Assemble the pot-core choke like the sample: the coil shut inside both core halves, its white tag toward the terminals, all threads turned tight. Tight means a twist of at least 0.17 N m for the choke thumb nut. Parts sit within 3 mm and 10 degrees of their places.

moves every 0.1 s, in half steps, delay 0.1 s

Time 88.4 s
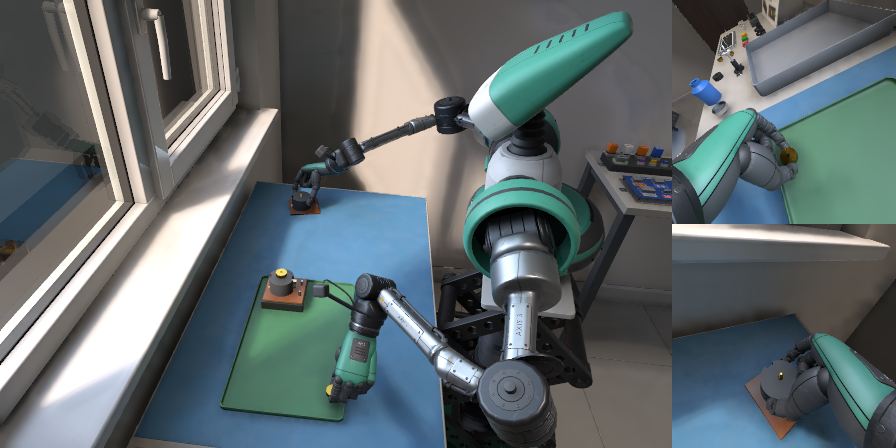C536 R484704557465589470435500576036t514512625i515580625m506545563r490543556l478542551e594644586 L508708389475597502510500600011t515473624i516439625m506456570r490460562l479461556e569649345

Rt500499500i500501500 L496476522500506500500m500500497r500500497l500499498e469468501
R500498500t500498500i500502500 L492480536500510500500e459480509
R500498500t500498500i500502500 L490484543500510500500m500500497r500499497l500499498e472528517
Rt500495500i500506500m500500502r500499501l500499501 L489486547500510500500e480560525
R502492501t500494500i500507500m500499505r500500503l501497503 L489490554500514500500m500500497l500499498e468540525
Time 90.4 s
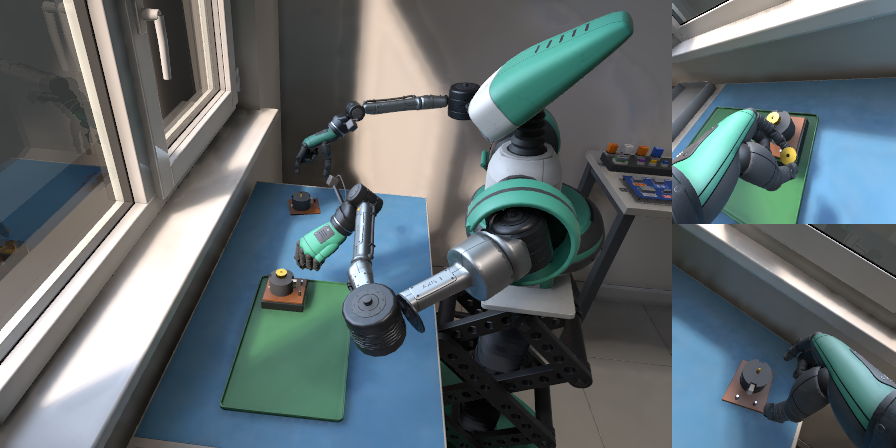C536 R491686566490597478402487487047t515504625i515589626m506543574r490540566l478539559e603634590 L491693470487597521587501550011t515473624i516439625m506455562r490457555l478458551e523654386

R512470513521432502500 L474486627502552501500e478492572
R511468515521432502500 L474486627502552501500e481490573
R513466515521432500500 L477488629502552501500e486490576
R514466517519438500500 L477490629502550501500e489490581
R514464517517444501500 L477488629502548501500e495488585
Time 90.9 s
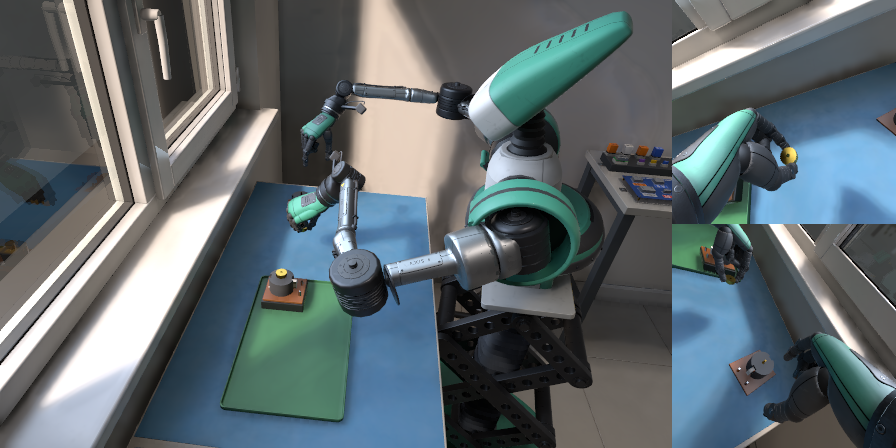C536 R494678571498600493427494432047t515504625i515589626m506543574r490540566l478539559e595634588 L485690504498597525600501506011t515473624i516439625m506455562r490457555l478458551e517652406

R513474515515458500500 L479492628502546501500e500488590
R509480510508472500500 L479492630502544501500e507486596
R504490505504486501500 L481494629502540501500e516486606
R501496504 L483498629502538501500e529484615
L490504622504532501500e537474614
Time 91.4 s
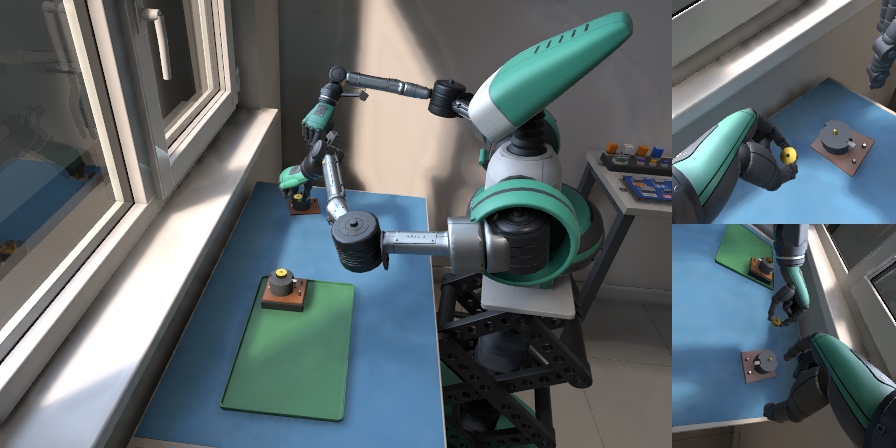C536 R496673574498600501449500414047t515504625i515589626m506543574r490540566l478539559e589631586 L480689538508597523594501467011t515473624i516439625m506455562r490457555l478458551e518647431

L498512609504528501500e544464610
L505516576502520501500e539470580
L510516539502510501500e522488539
R501498498 L510514512502504499500
hold
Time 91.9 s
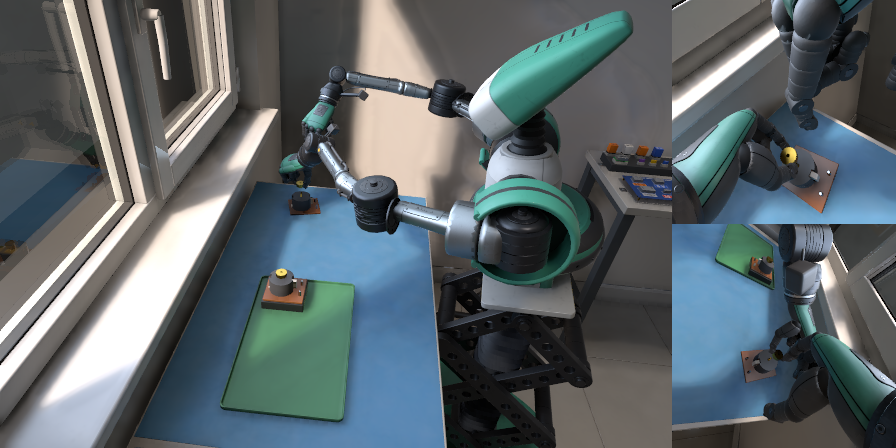C536 R496673575498600501449500414047t515504625i515589626m506543574r490540566l478539559e589631586 L481692558512597522586501449011t515473624i516439625m506455562r490457555l478458551e528641455

hold
hold
hold
hold
L501508496
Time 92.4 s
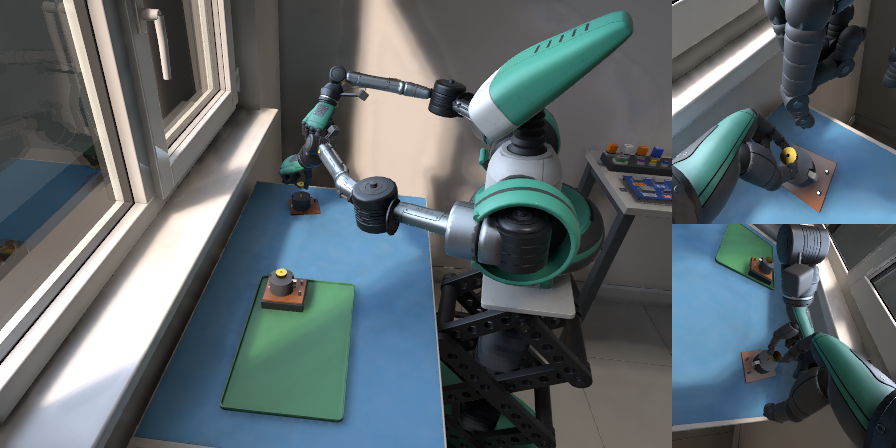C536 R496673574498600501449500414047t515504625i515589626m506543574r490540566l478539559e589631586 L482692558512597523586501449011t515473624i516439625m506455562r490457555l478458551e528641455

L501518496
L501520496
L502514499
L500510500
L500512500
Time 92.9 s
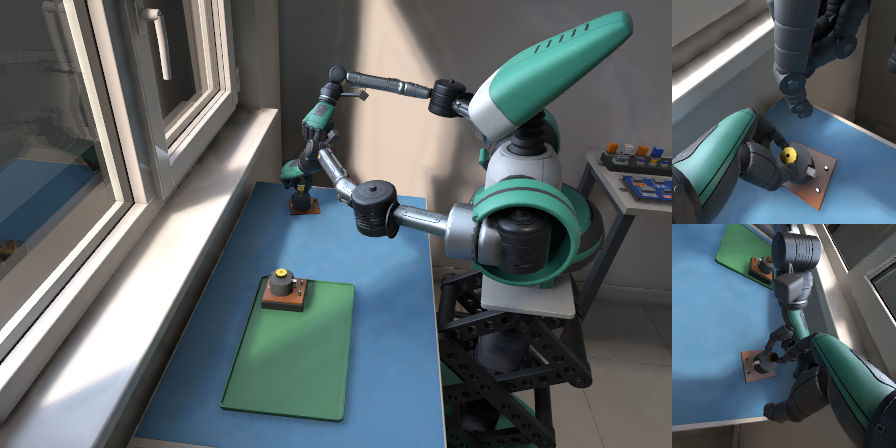C536 R496673574498600501449500414047t515504625i515589626m506543574r490540566l478539559e589631586 L482696558512597523586501449011t515473624i516439625m506455562r490457555l478458551e528643454

L499512498
L502510499
L500506500
hold
hold
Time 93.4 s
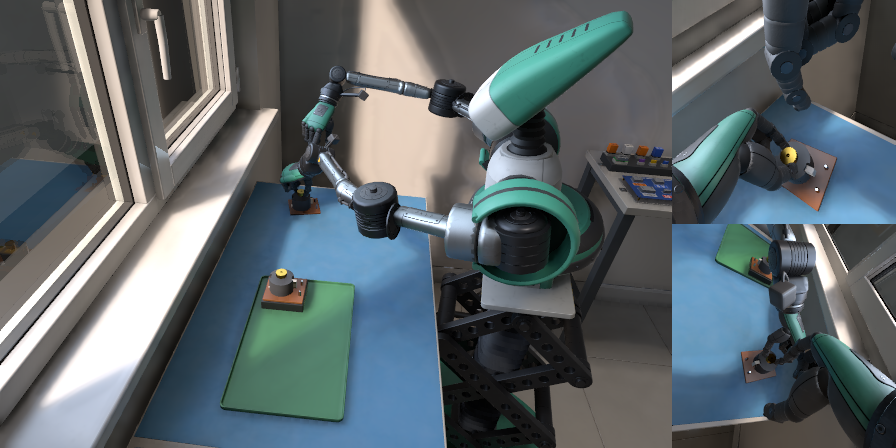C536 R496673574498600501449500414047t515504625i515589626m506543574r490540566l478539559e589631586 L482699558512597523586501449011t515473624i516439625m506455562r490457555l478458551e528644455

Rt500501500i500498500 Lt501489498i501511497
Rt500507500i500492500 L500498500t500496499i500504499
Rt500510500i500489500 Lt500501500i500499500
Rt500510500i500490500 L500496500t500501500i500499500
Rt500502500i500495500 L499488496502498499500t500502500i500498500
R499500498t500502500 L500480492507494502500t500502500i500498500
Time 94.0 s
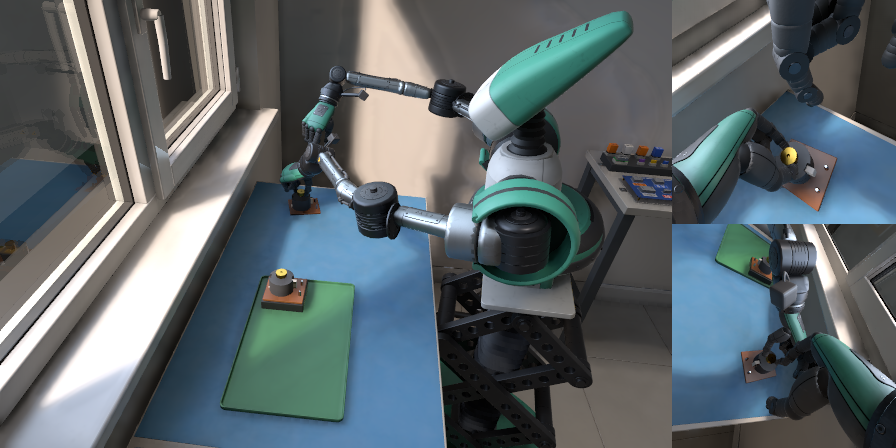C536 R496673574498600501449500414032t515514625i515578626m506543574r490540566l478539559e589631586 L482698558512597523586501449014t515475624i515437626m506455562r490457555l478458551e528644455

R493506490t500502500 L500478481518482505500t500505500i500493500m500500502r500501501l500501501
R482516476t500503500 L504482472531468507500t500507500i500490500m500503504r500501502l501502504
R468536456499500498500i500496499 L510496464544460507500t500504500m500500507r500502506l500501503
R454552439t500507499i500491499m500500498r500500498l501501499 L515514462549456510500m500500506r500501504l501502506e484552428
R450566434t500501500i499500500m500500501r500500501l500500501 L516526470549458510500m500500506r500501506l500500503e501564449
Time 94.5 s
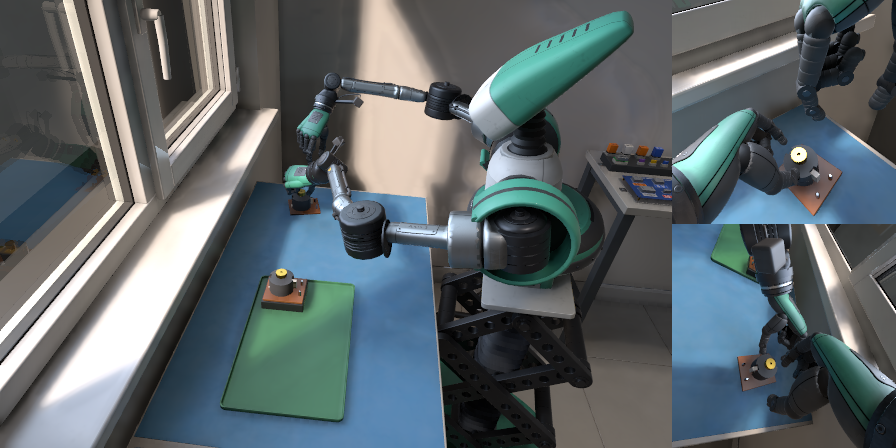C536 R492678568499600501449500414028t515516625i515575625m506543574r490540566l478539559e586632584 L482695552498588547595517473024t515481624i515427626m506457568r490459559l478459554e521647441

R455568441499500498500m500500501r500500501 L514530479542462508500m500500505r500501505l500500503
R471558461i500505500r500500501l500500501 L511528488531472505500l500500502
R485540479t500499500i500502500 L507520496520482504500r500500502
R496520493 L504512499509492503500m500500501r500500501
Lr500500501l501500501
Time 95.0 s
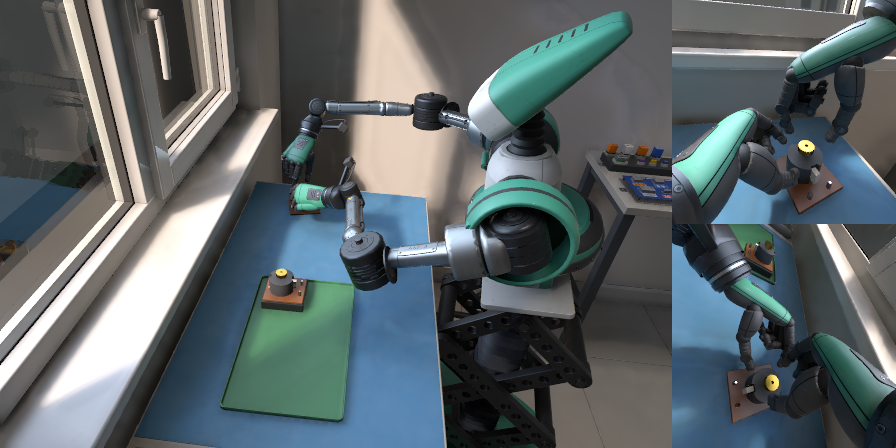C536 R483692557500600501449501414028t515517625i515577625m506543574r490540566l478539560e576639577 L484700549478570568596526505025t515481624i515426626m506456574r490460565l478460558e524662433

hold
Ll501501501
L500502500
L500508500
L500516500502500499500
L500522500
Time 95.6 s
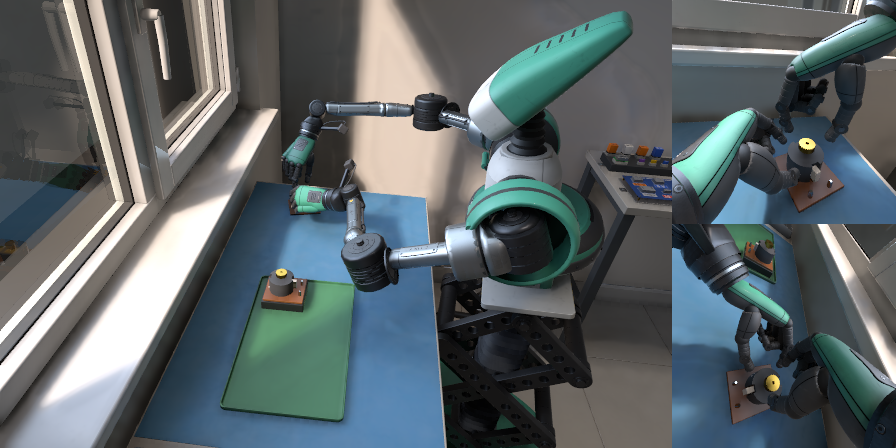C536 R483692557500600501449501414028t515517625i515577625m506543574r490540566l478539560e576639577 L484702549478570568596526505025t515481624i515426626m506456574r490460566l479461560e525663434

L500522500
L500520500
L502518499
L502516499
L500512500
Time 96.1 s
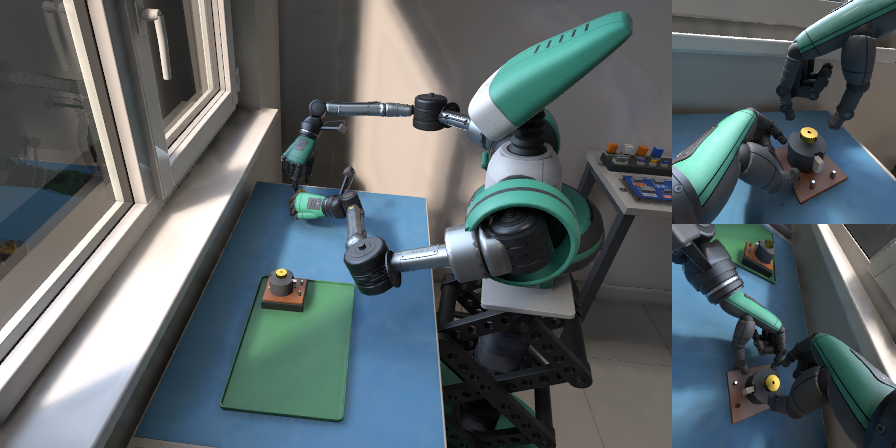C536 R483692557500600501449501414028t515517625i515577625m506543574r490540566l478539560e576639577 L484707549478570568596526505025t515481624i515426626m506456574r490460566l479461560e526665434

L500508500
Lt498501500
hold
hold
R499510502t500504500i500497500 L498506501t497502501
R497522505t500509500i500492500 L498510501t496503501
